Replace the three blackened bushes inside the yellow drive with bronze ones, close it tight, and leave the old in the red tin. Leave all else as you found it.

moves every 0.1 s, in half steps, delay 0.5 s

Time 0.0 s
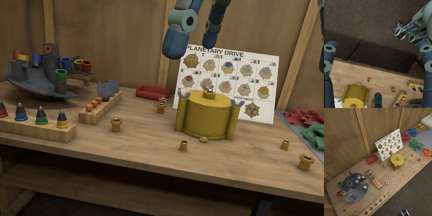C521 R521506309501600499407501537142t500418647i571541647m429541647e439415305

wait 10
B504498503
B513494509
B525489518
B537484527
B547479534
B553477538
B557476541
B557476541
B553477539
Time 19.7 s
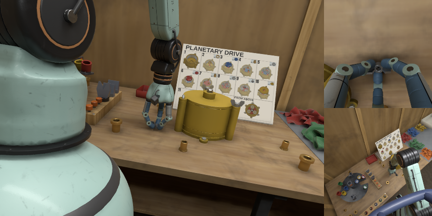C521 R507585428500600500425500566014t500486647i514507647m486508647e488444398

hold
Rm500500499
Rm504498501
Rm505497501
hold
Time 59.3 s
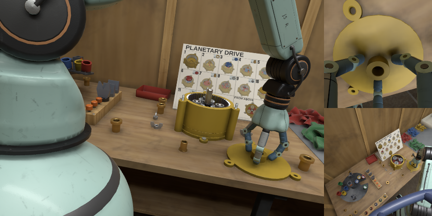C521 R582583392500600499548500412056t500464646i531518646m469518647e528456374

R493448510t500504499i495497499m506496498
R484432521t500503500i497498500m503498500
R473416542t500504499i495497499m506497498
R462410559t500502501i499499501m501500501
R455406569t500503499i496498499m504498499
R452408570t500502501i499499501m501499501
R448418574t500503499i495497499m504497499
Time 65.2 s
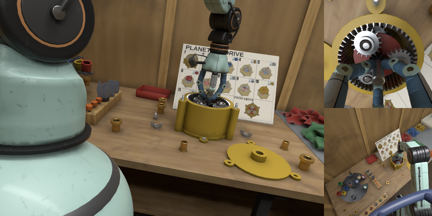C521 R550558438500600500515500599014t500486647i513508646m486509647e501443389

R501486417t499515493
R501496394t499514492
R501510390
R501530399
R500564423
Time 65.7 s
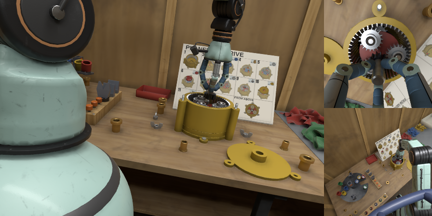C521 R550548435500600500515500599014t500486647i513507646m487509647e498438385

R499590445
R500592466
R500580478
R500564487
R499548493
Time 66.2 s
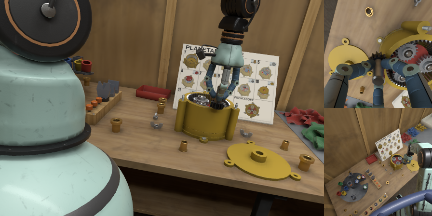C521 R550549409500600501515499599014t500486646i513507646m486509647e496430374

R499534497
R500526500t500509496i488494494m512492494
R500514500t500502499i497499499m503498499
Rt500498500i501501500m499501500
Rt500497500i503502500m497502500
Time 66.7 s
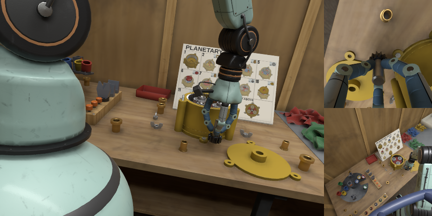C521 R551572400500600500515500599014t500486646i513507646m486509647e507438378

Rt500493499i505503499m495503499
Rt500488499i510506499m490505499
Rt500491500i508505500m493503500
hold
Ri501501500
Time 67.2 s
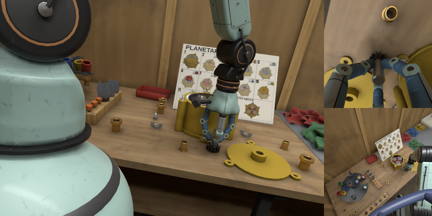C521 R551578400500600500515500599017t500485647i514508647m485509647e510442380

hold
hold
R500488500t500499500i501501500m499501500
R499472502t500496500i503502500m497502500
R502450505
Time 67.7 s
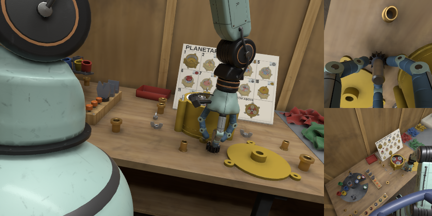C521 R551578400500600500515500599038t500473646i524513646m477513647e510442380

R504432509500496500500t500495500i505503500m495503500
R508428520500472500500
R511432531500446500500t500495500i505503500m495503500
R516440542500430500500t500496500
R520444553500422500500t500494500i505503500m495503500
R523452559500418500500
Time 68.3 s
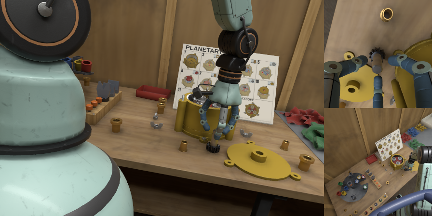C521 R551570400500600500515500599044t500470646i526515646m474515647e507438378

R525466565502418501500t500495500i505503500m495503500
R528480571502416501500t500496500
R529492574500418500500t500495500i505503500m495503500
R527504573501424498500
R524510562503434499500t500497500
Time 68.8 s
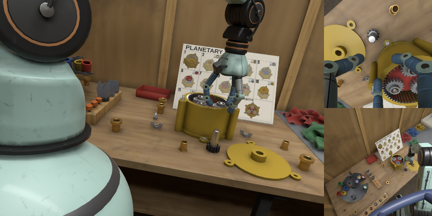C521 R555552411500600500459500591059t500462647i532519646m468519647e500433376

R515510544502452501500
R509506525502470501500
R505504512501486498500m499500500
hold
hold
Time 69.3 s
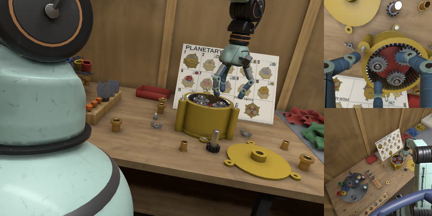C521 R562549430500600500408500540072t500456647i538522646m462522647e504440383

hold
R502508501502496501500
R501518503500492500500
R501536503500490500500
R500548504500492500500
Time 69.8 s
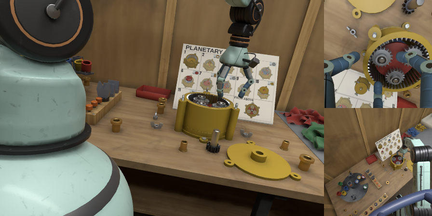C521 R564550435500600500402500521074t500455646i539522646m461522647e507445387

R501546503500494500500
R502540501t500506500i495497500m505497500
R500530500t500512500i490494500m511494500
R500522500t500512500i490494500
R500512500t500511500i501501500m510494500
Rt500502499i495497499m505498498
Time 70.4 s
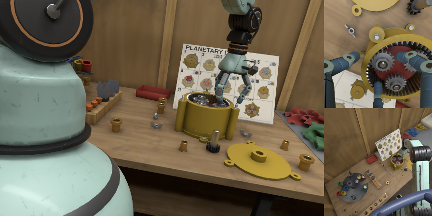C521 R564557435500600500401500515074t500455646i539522646m461522647e509448389

Rt500506497i486492496m511494496
Rt500512495i478487493m517491493
Rt500514496i478487493m518491494
Rt500515495i477487492m519494494
Rt500515496i478487493m518495495
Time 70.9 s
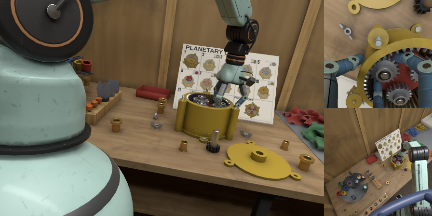C521 R564564436500600500401500513061t500464647i536520647m467519648e510452391

Rm518496495
hold
R497500501i479486493
R490500502m519496495
R483498502
R478494502m518497495
R476490503i477490493m517499495
R480482503i477492493m516500495
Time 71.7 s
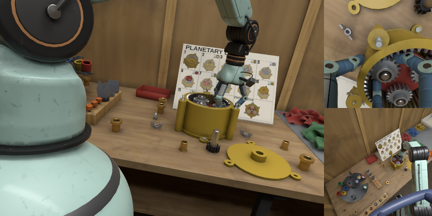C521 R564565436500600500401500513056t500465646i534520646m470515646e511452391

R483476502t500521494i477494493m517494493
R487470502
R489468503
R494468503m518497494
R496468503
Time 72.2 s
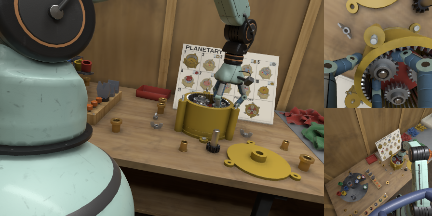C521 R562564436501600500401501513058t500459647i536513646m471513646e509450391

R494460503
R486460504500502500500i479495494
R471466503500508500500t500507498m518495494
R447474502500514500500
R415480503500520500500
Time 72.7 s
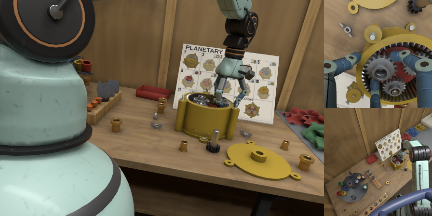C521 R562559435500600500401500514057t500458648i534512646m470510645e508448389

R393486505500524500500
R377492506499526502500i479495494
R373496506499528502500
R376504505499530502500
R377518506499532502500t500505498
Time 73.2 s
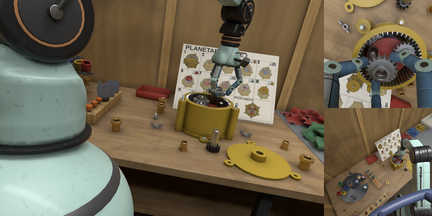C521 R555550436500600500402500519048t500473644i533513646m469512646e502441387

R387546504499532502500i479496493
R399572503499530502500m519494493
R410586503499530502500
R418588502500528500500m520494493
R431578502500524500500
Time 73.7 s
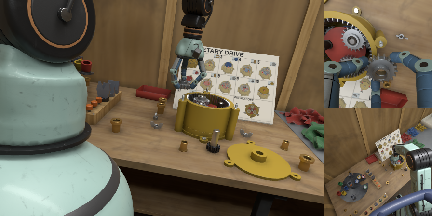C521 R524549437500600500410500543048t500473644i533513646m468512646e485431384

R443568502500520500500
R466556500502514501500
R482548500i480496494
R494536499499502502500
R498526499t500503499i486496496m514496496
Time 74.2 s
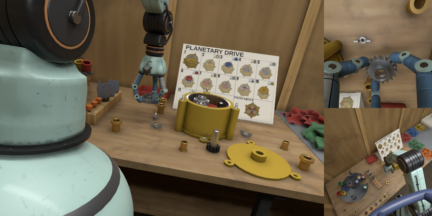C521 R497568438501600500425500566048t500473644i532513646m468512646e478435392

R500512500t500501500i496499499m504499499
R500502500t500499500i501501500m499501500
Rt500497500i503502500m497502500
Rt500493500i504503500m496503500
Rt500485501i508508500m492509500
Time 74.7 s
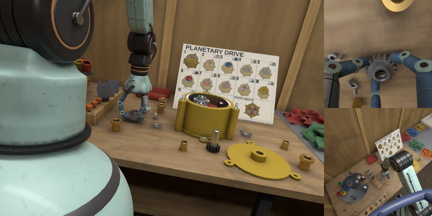C521 R488583439500600500433500574048t500473644i532514646m468512646e476444402

Rt500487502i507508501m493510501
Rt500491502i503505501m496507501
Rt500496501m499504501
Ri498501500m500503500
hold
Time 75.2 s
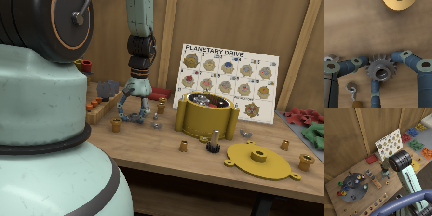C521 R488585439500600500433500574056t500469645i535515646m464514646e476445403

Rt500499500
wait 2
R500490500
R503476499500502500500
R512456499500510500500m501499500
R524442497500520500500
R546434490500540500500
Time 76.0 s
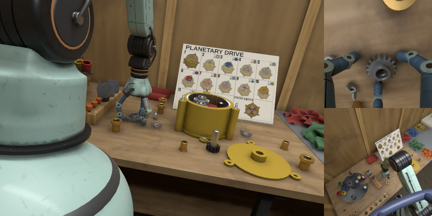C521 R488585439500600500433500574076t500455647i540523647m459524646e476445403

R567430483500560500500
R582426482500572500500
R588422483500576500500
R589428481498576499500
R594438479498578499500
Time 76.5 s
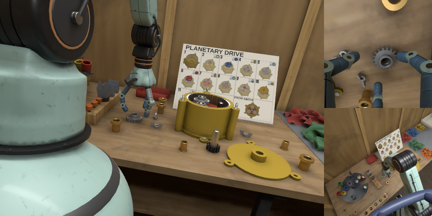C521 R492575438500600500442500581076t500455647i540523647m460524646e476439398

R602458477498578499500
R602478477498574499500
R593492479498562499500
R572500484500548500500
R549502489501532498500
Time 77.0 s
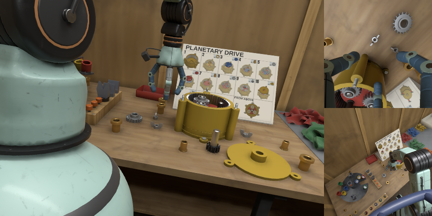C521 R514555433500600500506500600076t500455647i540523647m460523646e481430384

R529502493499520497500
R513500498
R503500499500502500500
R500500500
hold
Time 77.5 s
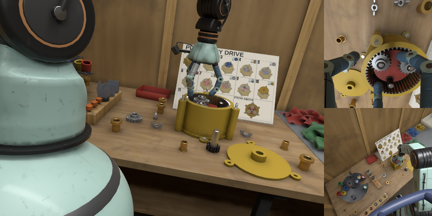C521 R538550428499600500560500580076t500455647i539523647m460523646e491432381

hold
R500508500
R497520501500502500500
R497536501
R498548499500502500500
R500548500
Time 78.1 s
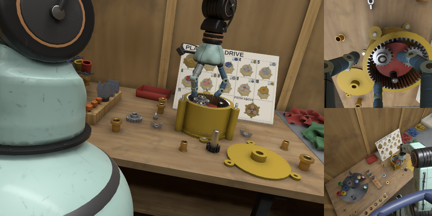C521 R541550427500600500565500576076t500455647i540523647m460523646e493433381

R500540500t500506500i495497500m505497500
R500528500t500512500i490494500m510494500
R500520500t500512500i490494500m510494500
R500512500t500511500m510494500
R500504500t500502499i496499499m503500499
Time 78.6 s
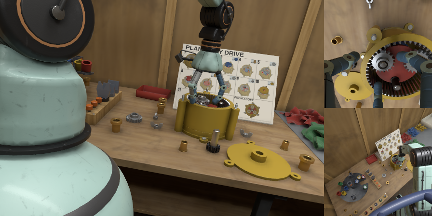C521 R540557427500600500566500575076t500455647i540523647m460523646e495435384

Rt500506498i490496497m508497498
Rt500512496i482492494m516493495
Rt500515495i479490493m520491493
Rt500515495
Rt500516495i478490493m521491493
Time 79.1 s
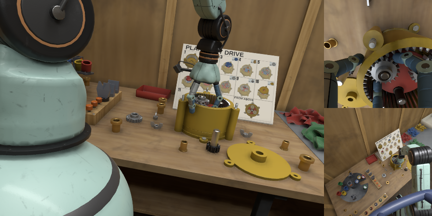C521 R540565427500600500566500575059t500464647i534519647m467518647e498439387

hold
Rm520492494
R503500504
R507500508m521492493
R513498514i478491493
R516494517m521493494
R518490518i478494493m520495494
R516482517i479493493m520493493
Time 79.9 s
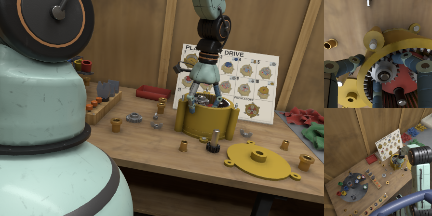C521 R540565427500600500566500575056t500465646i533517646m468517646e498439387

R514474516t500521494
R511468513
R509468509m520495494
R508468506
R504468505
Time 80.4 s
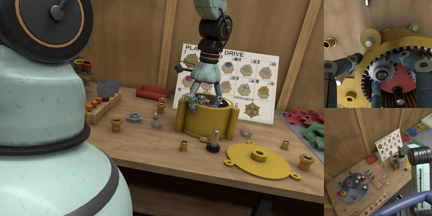C521 R541564428499600499566501575057t500460647i532513646m468514646e499440387

R506462505m520496494
R501460503500502500500
R486460493500512500500t500507498
R468464483500524500500i480494493
R447476472500538500500
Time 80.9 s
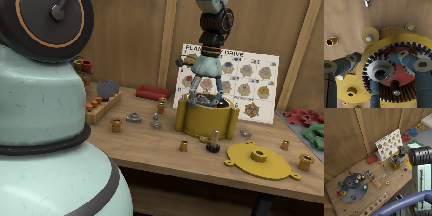C521 R541559428500600500566500575057t500459648i532511646m468511645e497437385

R429490463498552499500
R413496454498562499500
R406500451499568502500
R415510455499568502500
R433526465499564502500
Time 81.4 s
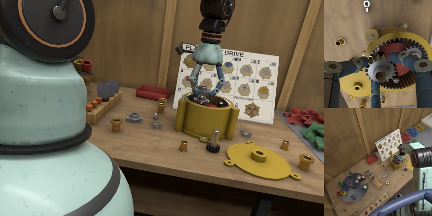C521 R539549427500600500573500569048t500473644i532512646m468512646e492431381

R450552474499564502500
R465574481500564500500
R475588487498564499500m521495493
R481588488500560500500
R487576491500548500500t500506498
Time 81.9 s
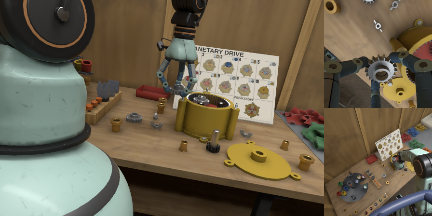C521 R517550415501600500598499519048t500473644i532512646m468512646e479423372

R492560494500534500500
R496550498500516500500i479495493
R498546499
R498536499
R498526499t500504499i485495496m514496496
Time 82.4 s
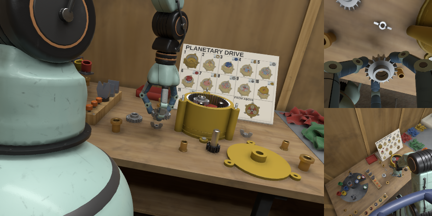C521 R507569411500600500592500462048t500473644i532512646m468512646e483429382

R500514500t500501500i496499499m504499499
Rt500499500i501501500m499501500
Rt500497500i503502500m498502500
Rt500493500i504503500m496503500
Rt500485501i509509500m492509500
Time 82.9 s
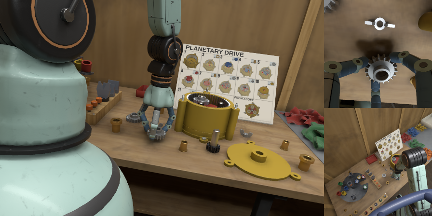C521 R506583410500600500585500448048t500473644i532512646m468512646e489438391

Rt500486501i507509500m493510500
Ri503506500m497506500
Rm501502500
Rt500498501
hold
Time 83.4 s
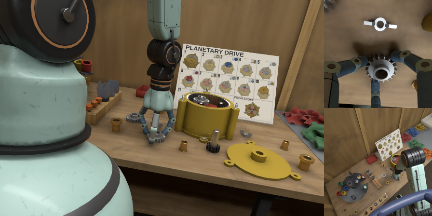C521 R506585410500600500586500448055t500469645i535514646m464514646e490440393

Ri499500500m501500500
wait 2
R500488500
R500474500500502500500
R502452501500504500500
R504430505500508500500
R509408509500518500500
